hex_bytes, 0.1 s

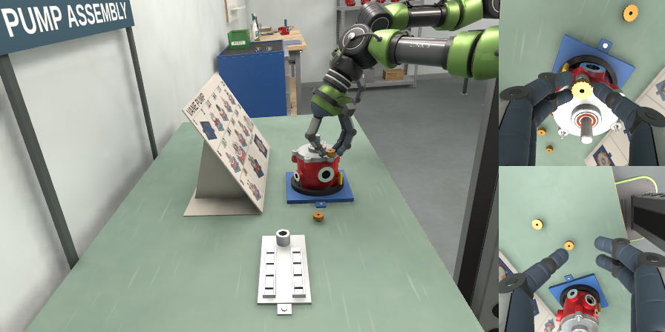R 260 308 1091, 0 100 0, 93 0 -36, 30, tips 0 -24 146, 12 23 147, -12 23 146. L 163 343 812, 1 100 0, -97 1 -24, 22, tips 0 22 145, 12 -18 146, -12 -17 146. Base. Camera 1319, -4 41 91, 100 9 0

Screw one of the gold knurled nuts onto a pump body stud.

800800800800800800C308008008008008008008008008008007FB8067FD7F5549DA58007D480E80082F80D80082580E800800800
